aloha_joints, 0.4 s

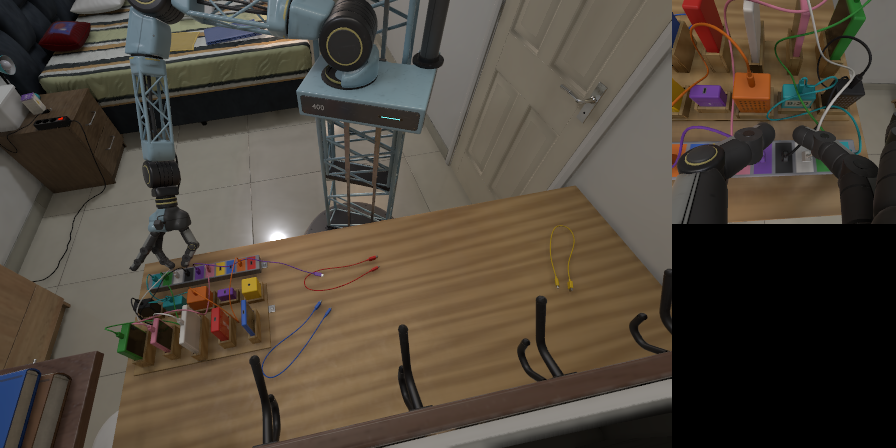R joints 84 76 37 103 42 10 -50, 596 -414 142, 63 25 -74, 42 -91 6, 18, tips 0 -22 176, 30 116 165, 0 20 178, -30 125 156. Torso joints 727. Camera 904 252 1016, -54 -21 -81, -31 95 -4
[1.459, 1.326, 0.654, 1.802, 0.727, 0.168, -0.867, 0.12, 0.000, -0.022, 0.176, 0.030, 0.116, 0.165, 0.000, 0.020, 0.178, -0.030, 0.125, 0.156, 0.727]

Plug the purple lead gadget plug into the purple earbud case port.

[1.280, 1.295, 0.603, 1.694, 0.675, 0.170, -0.666, 0.12, 0.000, -0.022, 0.176, 0.030, 0.123, 0.159, 0.000, 0.020, 0.178, -0.030, 0.125, 0.157, 0.727]
